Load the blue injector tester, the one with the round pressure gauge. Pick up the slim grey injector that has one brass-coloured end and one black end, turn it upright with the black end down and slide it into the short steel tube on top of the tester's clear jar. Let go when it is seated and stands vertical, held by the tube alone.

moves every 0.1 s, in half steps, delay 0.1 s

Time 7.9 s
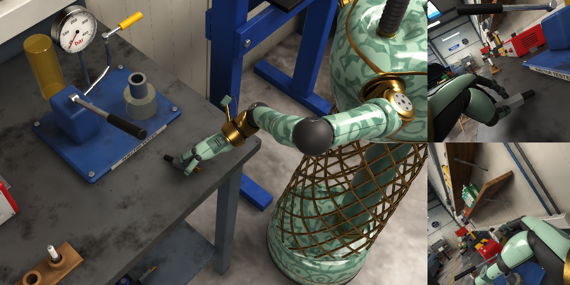C555 R504661493475508404403491524080t513490603i518589604m503590605e580681559 L491744409450587500562535570009t516469602i524449604m499446605e552684386

L503492499
Lt500478489m501513494
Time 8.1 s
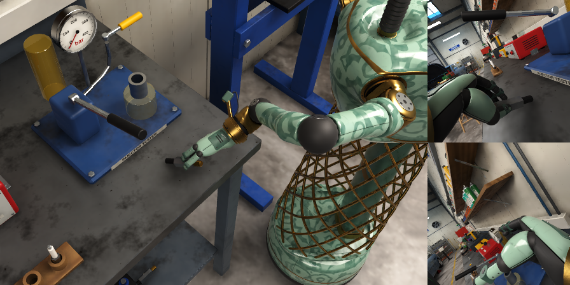C555 R505661493475508404403491524080t513490603i518589604m503590605e580681559 L492741409450587500562536570009t519469602i521449604m504446604e553683385

Lt500474486i497514495m501515493
L504500500t500472484i496515494m501516492
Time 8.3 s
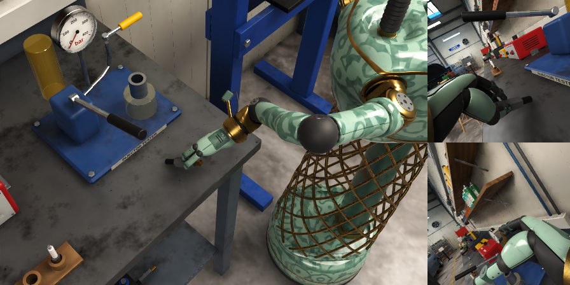C555 R504661493475508404403491524080t513490603i518589604m503590605e580681559 L491741409450587500562536570009t519469602i521449604m504446604e553682385

L510504497t499476488i497512495m500514494
L512510496t498480490i497511496m500512495
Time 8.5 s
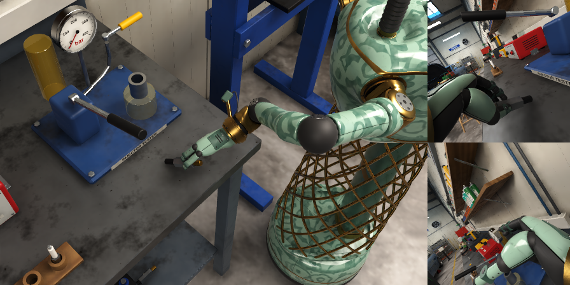C555 R504661493475508404403491524080t513490603i518589604m503590605e580681559 L491741409450587500562536570009t519469602i521449604m504446604e553682385

L510518495t498482492i498509497m500510496
L508522497t497484493i498508497
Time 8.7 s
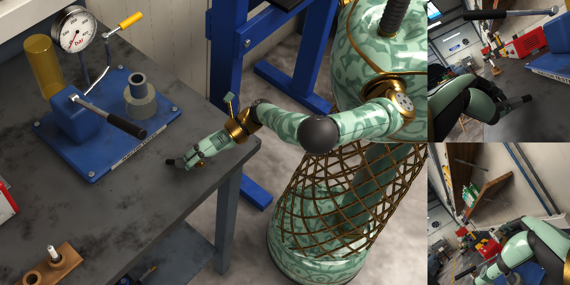C555 R505661493475508404403491524080t513490603i518589604m503590605e580681559 L493742409450587500561536570009t519469602i520449604m504446605e553683385

L505522498t497485494i499507498e492522499
L503522497t497484494i499509498m501510496e492522499
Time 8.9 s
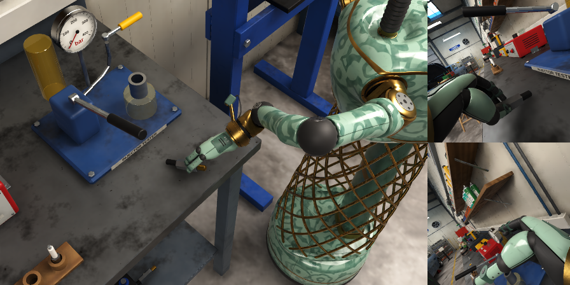C555 R505661493475508404403491524080t513490603i518589604m503590605e580681559 L493744408450586500561536570009t518469602i519449604m504446605e552684385

L503516497t499494498i500507498m500504499e495512502
L503514497t499497500m500503500
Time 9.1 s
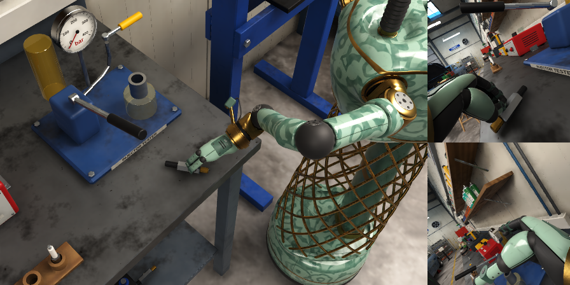C555 R504661493475508404403491524080t513490603i518589604m503590605e580681559 L493746408450586500561536570000t516458598i519452604m504454601e552686385

Lt498503502i500506498m500501501
Lt498508504i500503500m501498502
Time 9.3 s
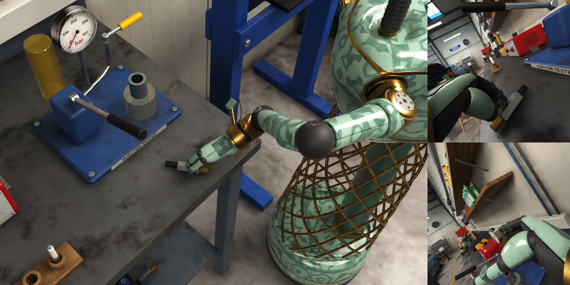C555 R505661493475508404403491524080t513490603i518589604m503590605e580681559 L494747408449586499561537570000t516456598i520451604m504454602e552687385

Lt497512505i500501500m501496502
hold
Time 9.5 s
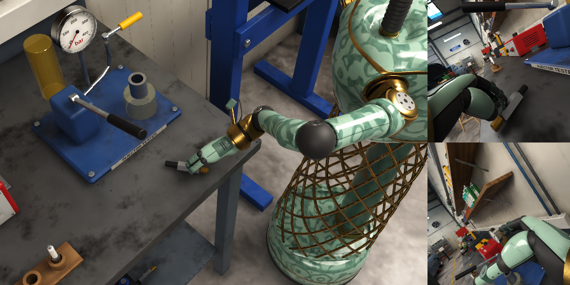C555 R505661493475508404403491524080t513490603i518589604m503590605e580681559 L494747408449586499561537570000t516456598i520451604m505454603e551687385

L501510498
L501498498t497517506i500497500m500495501
